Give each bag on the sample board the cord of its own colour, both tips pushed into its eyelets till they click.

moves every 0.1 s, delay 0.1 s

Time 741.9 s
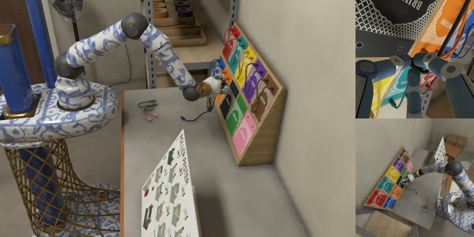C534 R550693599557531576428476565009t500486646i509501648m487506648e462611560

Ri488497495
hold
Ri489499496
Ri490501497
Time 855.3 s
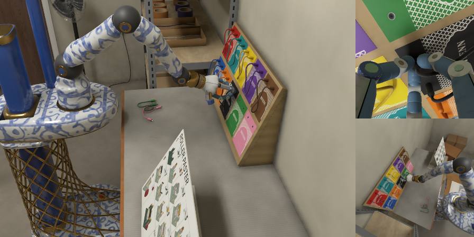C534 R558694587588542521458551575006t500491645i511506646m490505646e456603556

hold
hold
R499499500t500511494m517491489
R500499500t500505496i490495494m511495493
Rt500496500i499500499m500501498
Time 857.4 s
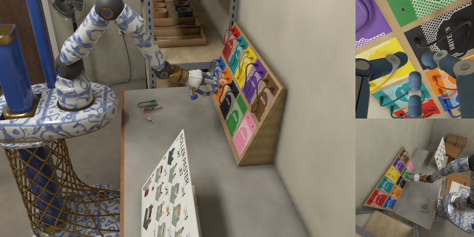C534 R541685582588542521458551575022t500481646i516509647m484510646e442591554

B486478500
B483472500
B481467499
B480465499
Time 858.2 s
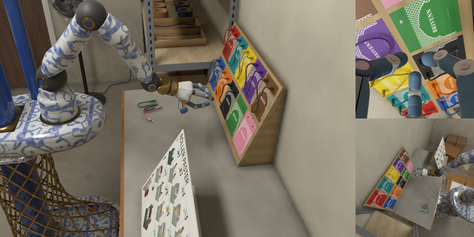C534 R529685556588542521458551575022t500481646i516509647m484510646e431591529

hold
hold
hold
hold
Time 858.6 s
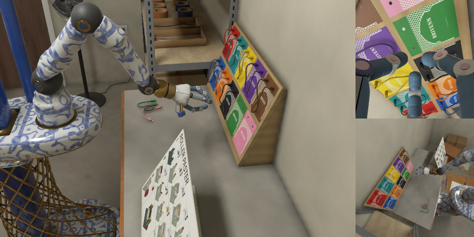C534 R528685552588542521458551575022t500481646i516509647m484510646e430591524

hold
hold
R490502511500498502500
R479505523499494505500
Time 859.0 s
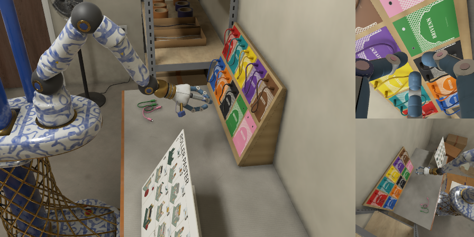C534 R528685552588542521458551575022t500481646i516509647m484510646e430591524

R472507532498488509500
R468508537497484514500
R465508538495484515500
R465508539493485513500
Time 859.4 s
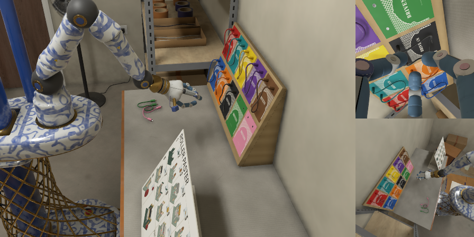C534 R516688566578554533440546566022t500481646i516509647m484510646e425587527

R465509540492485512500
R465509541492486511500
R465508541491486510500
R465509541489486508500
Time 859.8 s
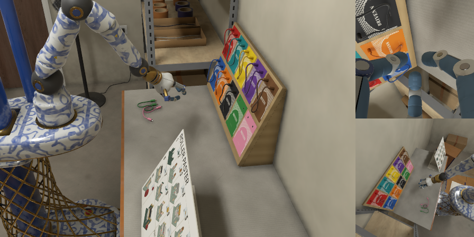C534 R499692583559570540421540545022t500481646i516509647m484510646e421583534

R465509541488486506500
R465509541488486505500
R465509541488486503500
R465509541488486500500
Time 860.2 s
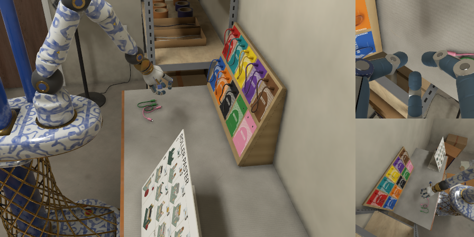C534 R483697601543582537410538520022t500481646i516509647m484510646e417580548

R465509540488486498500
R466508538489487497500
R468510537490487495500
R470513536491487494500
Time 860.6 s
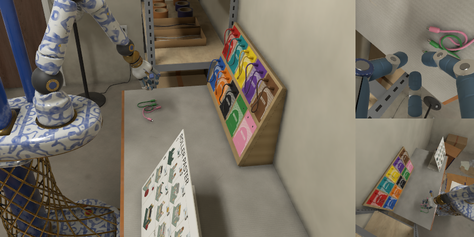C534 R467701618538587531409542494022t500481646i516509647m484510646e407580569

R477520530490489493500
R488531519488492491500
R497533511489495492500
R502528505494498495500
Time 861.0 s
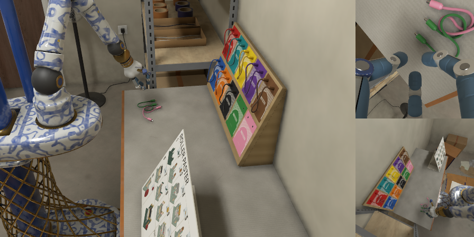C534 R458711630543587523417548472022t500481646i516509647m484510646e394588593

R503518501498500498500
R500508499499500499500
hold
R500500500
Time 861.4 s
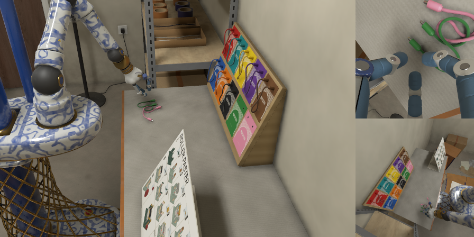C534 R459720631546587518420550468022t500481646i516509647m484510646e390596603

hold
R503506501501502497500
R508517504503505491500e480530529
R512524506504506488500e473545538
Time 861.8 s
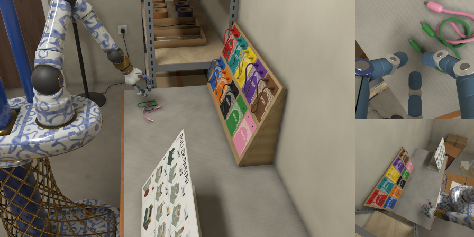C534 R459721631548586519420552469022t500481646i516509647m484510646e388598605

R514524506504506487500e470552537
R512520504504505490500e476545527
R507515502e489530515
R504510501501501498500e497515507
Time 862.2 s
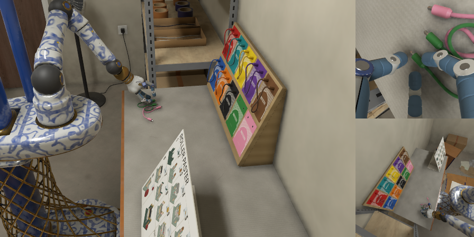C534 R465731634563576518427565479022t500481646i516509647m484510646e378618620

Re500506503
R500502500
Rm499501501
Ri501502501
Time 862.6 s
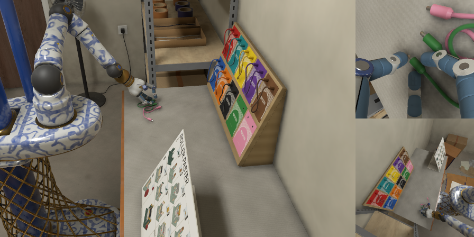C534 R466733634564574518428567480020t500481646i516508646m484509646e377621621

Ri501503501m499502502
R501500501500502500500
R501501501500503500500i501504501
R500503501500502500500i501504501m498503501
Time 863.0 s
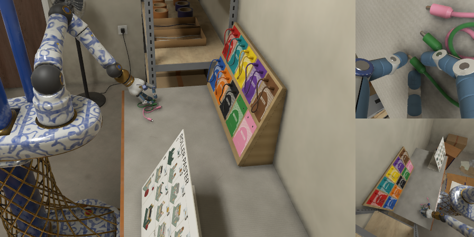C534 R466733634565574517428567482020t500481646i516508646m485508646e377622621

R500504501
Rm497504502
hold
Ri501506502
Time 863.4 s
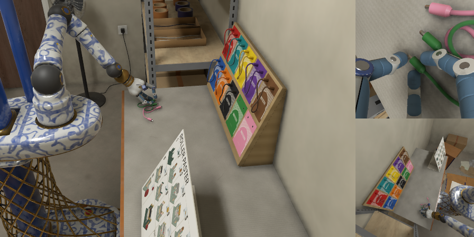C534 R466733635565574517428567483020t500481646i517507646m485507646e376622622

Ri501507502m496505503
Rt500505500i487495497m514493495
Ri486495496m514494496
R501503500i488496497m512495496
Rt500502500i491500498
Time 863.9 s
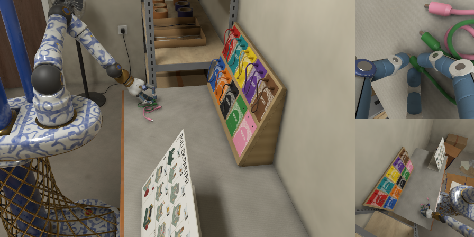C534 R466734635565574516428567482010t500485647i512504646m490504645e376623622

Rm509500497
hold
hold
hold
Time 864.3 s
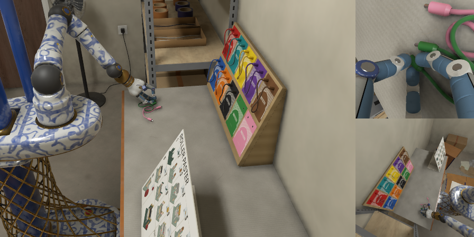C534 R466734635565574517428567482009t500486647i512503646m489503646e376623622

hold
hold
R501497500
R501493500
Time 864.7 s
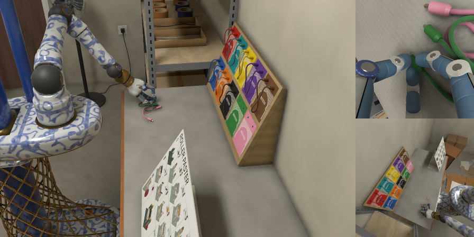C534 R466734635565574517428567482008t500486647i512503646m489503646e376623622

R500490499
R499488499
R500486500
R500486501
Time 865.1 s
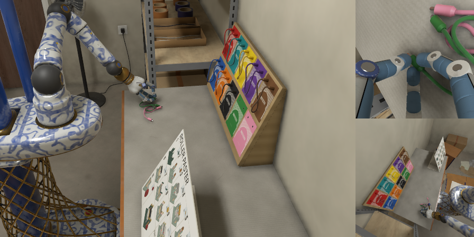C534 R466730634565574517428567482009t500486647i512504647m489504646e376619620

R500491500
hold
hold
hold
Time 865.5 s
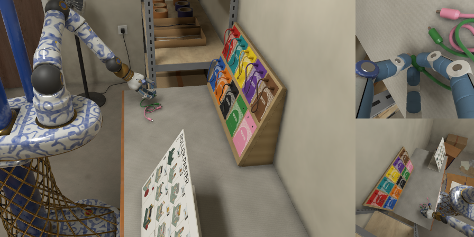C534 R466726635565574517428567482009t500486647i512504647m489504646e375616619

R500500500
hold
hold
hold
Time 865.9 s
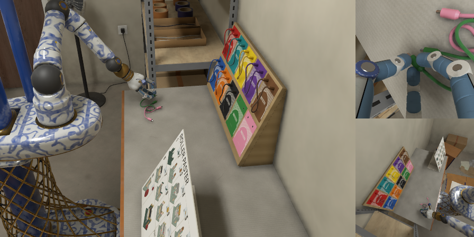C534 R466726635565574517428567482009t500486647i512504647m489504646e375616619

hold
R502489500
R503476500
R504468500
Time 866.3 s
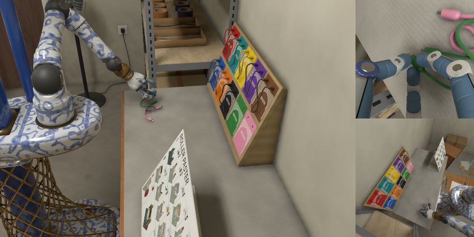C534 R467724635565574517428567482009t500486647i512504647m489504646e375614618

R506462500
R507457500
R508454499
R508451498
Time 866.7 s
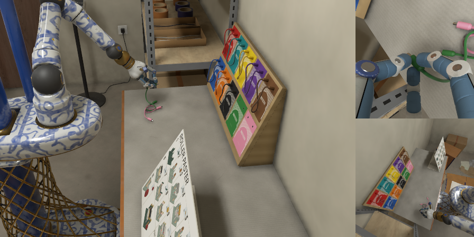C534 R469707635565574517428567482009t500486647i512504647m489504646e375601609

R509449497
R509449497
R509449497e497479471
R509449498e497483472
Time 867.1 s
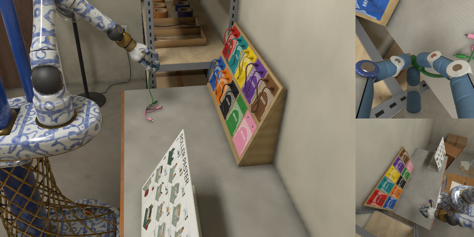C534 R473685634565574517428567482009t500486647i512504647m489504646e376588594

R509449498
R510449497
R509451497
R507459498
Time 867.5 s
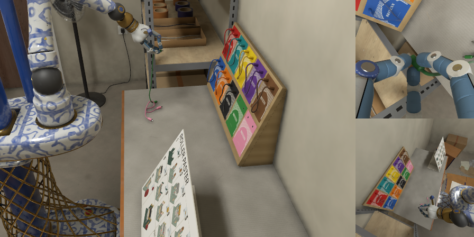C534 R477662632565574517428567482009t500486647i512504647m489504646e376580581

R506470499
R503484500
R501495501
R500500501500501500500
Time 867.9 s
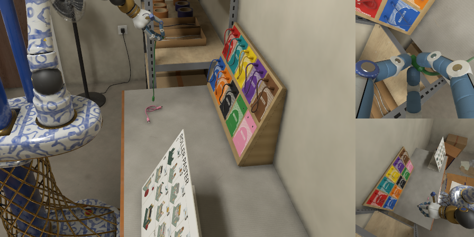C534 R479648632565574517428567482009t500486647i512504647m489504646e377577574

hold
R500500500
hold
hold
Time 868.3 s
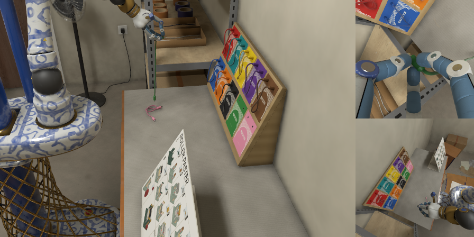C534 R479648632565574516428567483009t500486647i512504647m489504646e377577574

hold
B501496500
B504487500
B509475500
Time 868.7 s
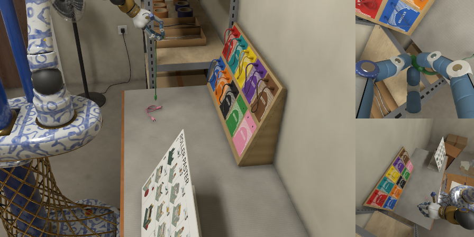C534 R479648632565574516428567483009t500486647i512504647m489504646e377577574

B514463500
B517454499
B518448499
B519445500
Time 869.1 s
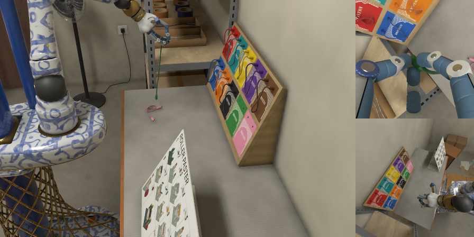C534 R487648617565574516428567483009t500486647i512504647m489504646e385577559

B520446500
B518451500
B515458500
B511469499
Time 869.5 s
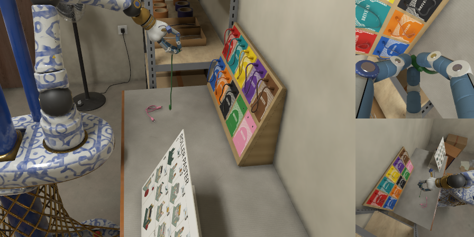C534 R498648594565574516427567483009t500486647i512504647m489504646e396577537

B507481500
hold
hold
hold
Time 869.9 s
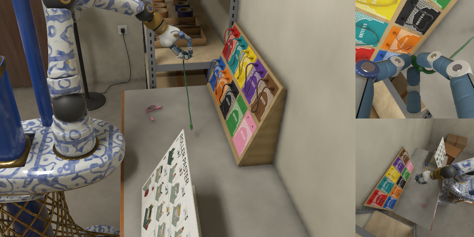C534 R509650586564576516426565483009t500486647i512504647m489504646e399576526

R483496500
R481497506499497499500e506505515
R475496511e505505517
R471496517e507505516
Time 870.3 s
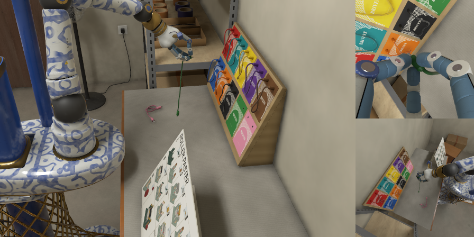C534 R508649581565575513426566486009t500486647i512504647m489504646e398576524

R466497525499492500500e506505514
R464497528499490500500e505505514
R465497527
R481498508500497499500
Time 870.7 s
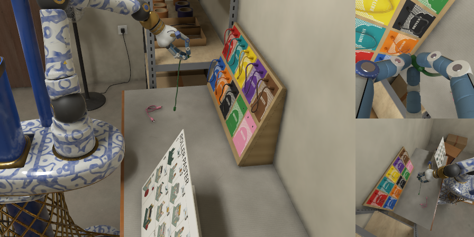C534 R506648583565575513427566484009t500486647i512504647m489504646e396576525

R484499504
R478498513
hold
R479498517493495500500
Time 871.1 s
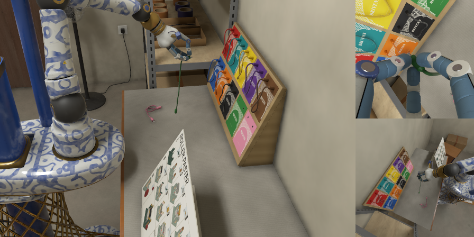C534 R507648581565575512426566486009t500486647i512504647m489504646e396576525

R486499515485497500500
R491499516477497501500
R493499518472497503500
R496502515470498505500
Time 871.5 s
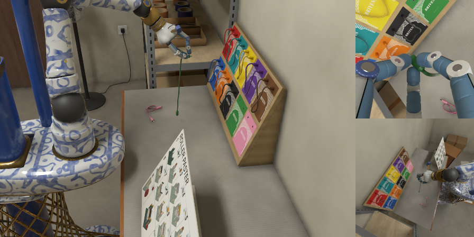C534 R506648584565576497426561471009t500486647i512504647m489504646e396580535

R499504511470499506500
R500511500473499507500
R501521484478499507500e534534536
R502525472487500504500
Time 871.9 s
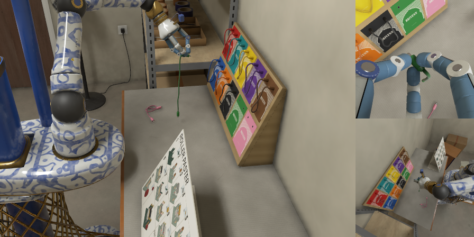C534 R506650588558574465423535447009t500486647i512504647m489504646e403592553

R502526467495500501500
R501526464
R501526464
R502526465e520510509
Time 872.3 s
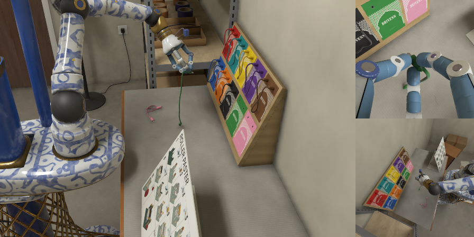C534 R509663573555571456422525443009t500486647i512504647m489504646e403593555

R505527466e525511511
R514526475e539513511
R525525486
R532521500
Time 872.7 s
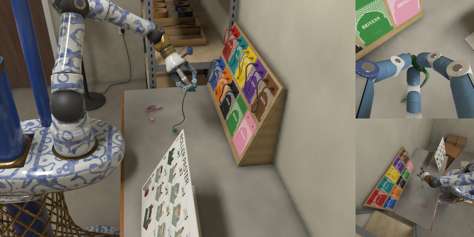C534 R514675560555571456422525443009t500487647i512504647m489504646e406593555

R535515512
R537513517
R538512518e564538509
R538511518
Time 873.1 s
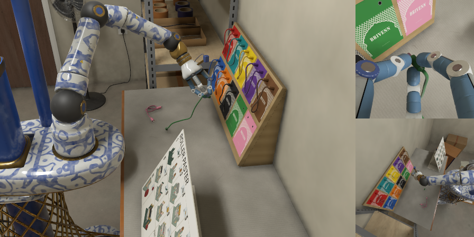C534 R530683563555571456422525443009t500487647i512504647m489504646e420602561

R537511517
R531510513
R524508507500499499500
R517506503
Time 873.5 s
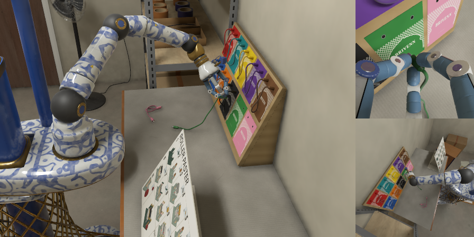C534 R547688570554571455421525443009t500487647i512504647m489504646e437613562

R512505502
R506502501
R500500500
hold
